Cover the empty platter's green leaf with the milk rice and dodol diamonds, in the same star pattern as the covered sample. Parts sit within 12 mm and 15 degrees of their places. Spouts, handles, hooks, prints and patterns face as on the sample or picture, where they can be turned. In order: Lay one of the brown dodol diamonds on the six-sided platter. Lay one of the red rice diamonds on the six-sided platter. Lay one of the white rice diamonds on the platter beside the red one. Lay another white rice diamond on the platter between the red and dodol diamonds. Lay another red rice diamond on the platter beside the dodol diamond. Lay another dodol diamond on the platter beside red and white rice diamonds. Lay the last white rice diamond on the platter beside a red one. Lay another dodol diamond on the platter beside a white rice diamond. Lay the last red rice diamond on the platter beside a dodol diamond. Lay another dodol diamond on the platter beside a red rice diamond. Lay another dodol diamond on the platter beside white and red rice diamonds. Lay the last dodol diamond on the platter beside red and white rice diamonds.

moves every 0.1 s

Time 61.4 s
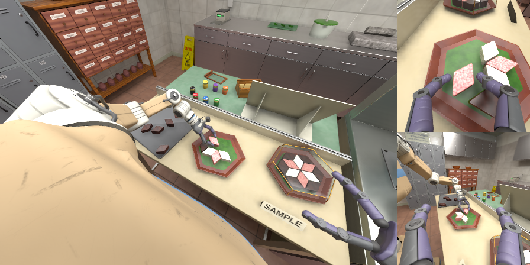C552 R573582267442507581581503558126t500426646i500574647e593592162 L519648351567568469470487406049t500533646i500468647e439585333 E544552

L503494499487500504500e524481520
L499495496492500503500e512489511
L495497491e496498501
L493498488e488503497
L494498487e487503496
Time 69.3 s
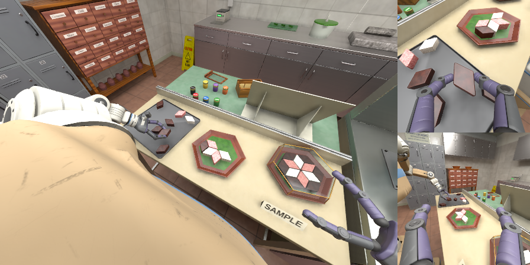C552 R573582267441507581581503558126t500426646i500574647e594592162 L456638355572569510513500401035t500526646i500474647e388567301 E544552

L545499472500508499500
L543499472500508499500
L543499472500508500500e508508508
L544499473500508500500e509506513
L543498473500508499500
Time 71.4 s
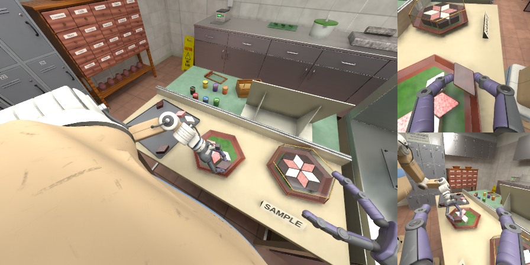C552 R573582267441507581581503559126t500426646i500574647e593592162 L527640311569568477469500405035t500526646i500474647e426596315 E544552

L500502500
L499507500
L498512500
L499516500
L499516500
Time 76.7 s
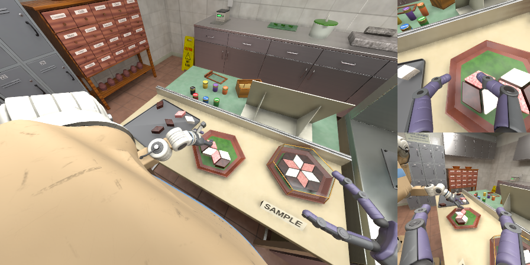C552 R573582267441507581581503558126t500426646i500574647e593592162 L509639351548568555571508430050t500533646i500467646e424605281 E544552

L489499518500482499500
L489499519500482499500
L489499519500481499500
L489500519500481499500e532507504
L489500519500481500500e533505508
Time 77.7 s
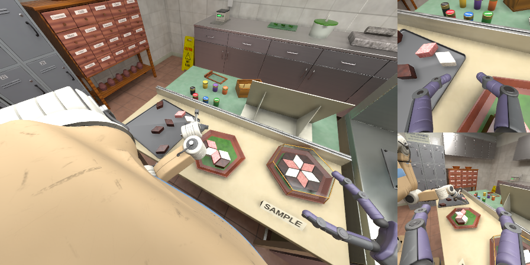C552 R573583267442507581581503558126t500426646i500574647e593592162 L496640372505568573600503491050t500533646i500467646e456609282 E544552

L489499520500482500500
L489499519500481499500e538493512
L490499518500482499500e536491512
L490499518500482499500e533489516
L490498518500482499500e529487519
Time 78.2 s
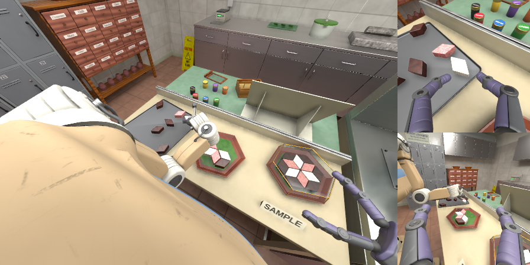C552 R573582267442507581581503558126t500426646i500574647e593592162 L490640382481568571597501524050t500533646i500467646e473605289 E544552

L491499517501484499500
L492499513501488499500
L495498507500493499500
hold
hold
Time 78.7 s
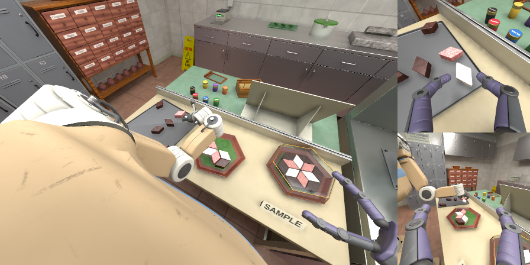C552 R573582267441507581581503558126t500426646i500574647e593592162 L488640386472568567592500539050t500533646i500467646e480601296 E544552

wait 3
L498499501
hold
hold
L499499500
hold
hold
L497504504
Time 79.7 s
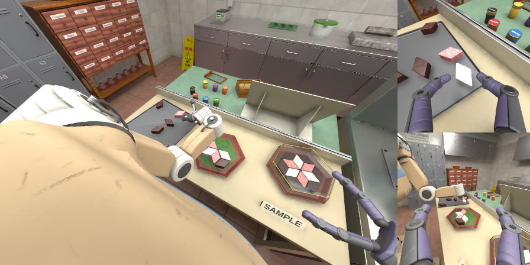C552 R573582267441507581581503559126t500426646i500574647e593592162 L488640387472568567592500539050t500533646i500467646e480601296 E544552

L494510509
L493515512
L494518512
L496517507500500500500
L498513502
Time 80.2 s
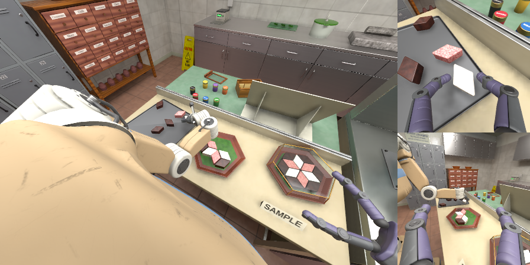C552 R573582267441507581581503558126t500426646i500574647e593592162 L486649392471568567592501539050t500533646i500467646e479601299 E544552

L498507499
hold
L499499499
Lt500495500i500505500
hold
Lt500494500
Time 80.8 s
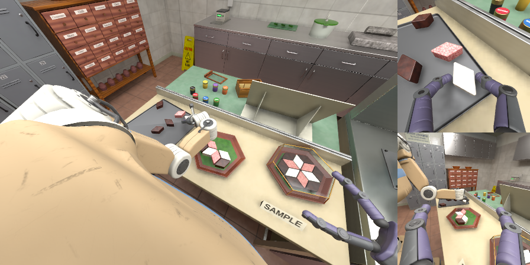C552 R573582267441507581581503559126t500426646i500574647e593592162 L485651392471568567592500539043t500530646i500470646e478601298 E544552

Lt500494500i500505500
Lt500494500
Lt500498499i500502499
Lt500496498i500508498
Lt500496498
Lt500495499
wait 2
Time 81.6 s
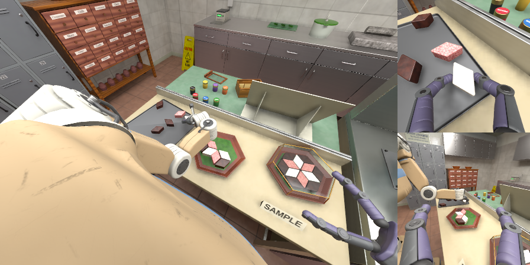C552 R573582267441507581581503559126t500426646i500574647e593592162 L485651392471568567592500539036t500526646i500473646e478601298 E544552

hold
L499491500
L500482499
L503475495500503500500
L506472491500507500500
L512478484500512500500e492507487
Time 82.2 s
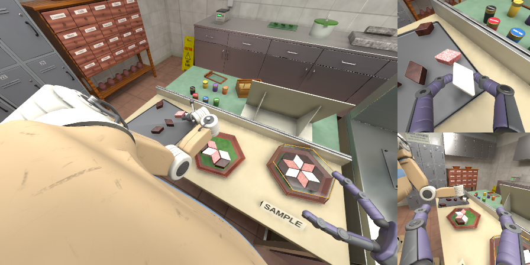C552 R573582267441507581581503559126t500426646i500574647e593592162 L487641390475568569594500534036t500525646i500473646e478602296 E544552

L517488479500516500500e487509481
L518494477500517500500e485509478
L519497476500518500500e483509478
L519499477500518500500
L519500477500519500500
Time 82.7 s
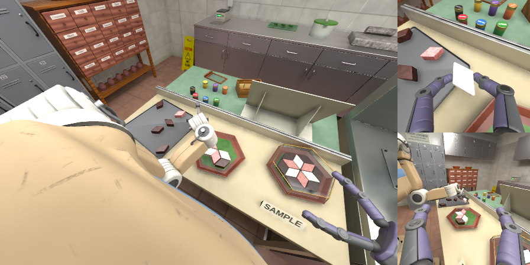C552 R573582267441507581581503559126t500426646i500574647e593592162 L498638378498568573600500502036t500525646i500473646e470607285 E544552

L519500477500518500500
L519500477500518500500
L519500478501519499500
L519501478500518499500
L520500477500519499500
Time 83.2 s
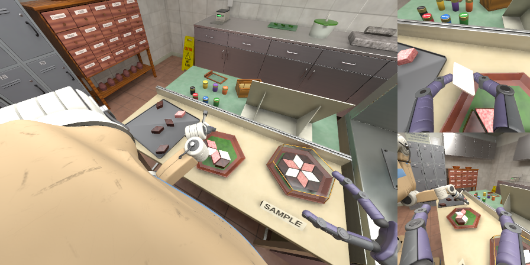C552 R573582267441507581581503559126t500426646i500574647e593592162 L510639365523568569595501468036t500525646i500473646e459609276 E544552

L519499479500518499500
L519500478500519500500
L520500478500519500500e480500497
L520500478500519499500
L518500479500518499500
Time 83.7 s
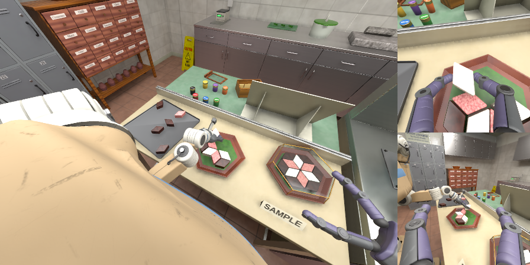C552 R573583267441507581581503559126t500426646i500574647e593592162 L522640353545568557578501438036t500525646i500473646e449609273 E544552

L514500482500514499500
L510499487500510499500
L505499494500506499500
L501499498
hold
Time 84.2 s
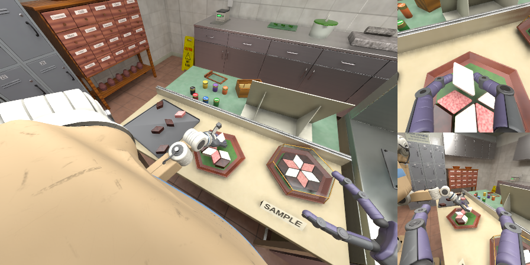C552 R573583267441507581581503559126t500426646i500574647e593592162 L528640347554568549567500426036t500525646i500473646e447609272 E544552

hold
L499504500
L499510500
L498515500
L498517500
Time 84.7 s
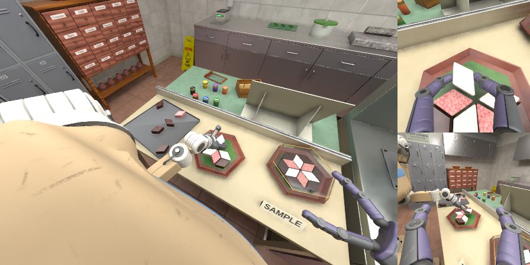C552 R573583267441507581581503558126t500426646i500574647e593592162 L527646347554568549567500426036t500525646i500473646e447609271 E544552

L497515499
L496510499t500497499i500506499
Lt500499500i500502500
L498500500t500501500i500499500
Lt500503500i500497500
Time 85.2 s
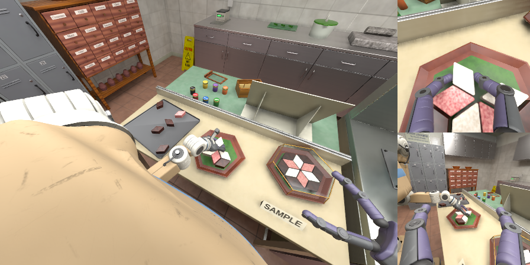C552 R573583267441507581581503559126t500426646i500574647e593592162 L527650347554568549567500426038t500527646i500472647e446609271 E544552

Lt500505500i500495500
Lt500507500i500494500
Lt500505500i500497500
Lt500502500
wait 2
L499492500
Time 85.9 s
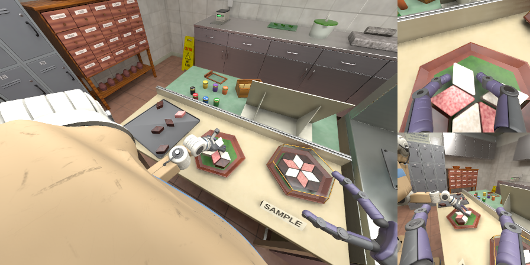C552 R573583267441507581581503558126t500426646i500574647e593592162 L527650347554568549567500426050t500533646i500467646e446609271 E544552

L498484500
L489479502500499500500
L479478504
L467483506500498500500
L457490508500497500500
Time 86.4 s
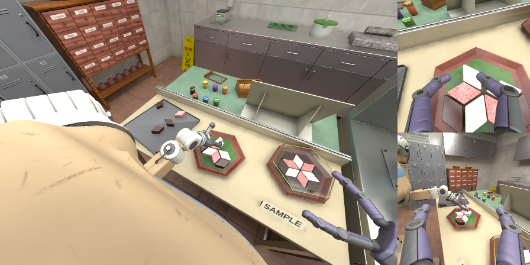C552 R573583267441507581581503559126t500426646i500574647e593592162 L518640349553568550568500427050t500533646i500467646e441608270 E544552

L451495510500496500500
L450499511499496500500
L449500511499497500500
L449500511500497500500e458486508
L450500510500496500500
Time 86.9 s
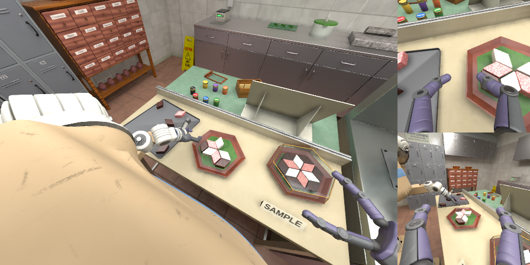C552 R573583267441507581581503559126t500426646i500574647e593592162 L492639355549568554573500432050t500533646i500467646e422603272 E544552

L449500510500496500500
L450500510500497500500
L448500511500496500500
L449499511500496500500
L448499510500496500500
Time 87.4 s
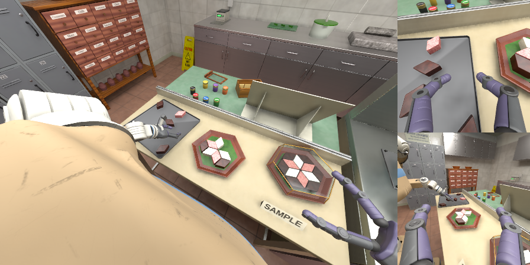C552 R573583267441507581581503559126t500426646i500574647e594592162 L464640361546568557578500437050t500533646i500467646e405593272 E544552

L450500510500496500500
L451500510500496500500
L457499508500497500500
L465499506501497501500
L473499505
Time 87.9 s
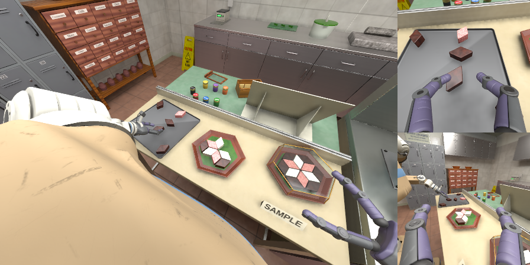C552 R573583267441507581581503559126t500426646i500574647e594592162 L440640366542568560582500442050t500533646i500467646e397585272 E544552

L483499503500499500500
L491499501500499500500
hold
hold
hold
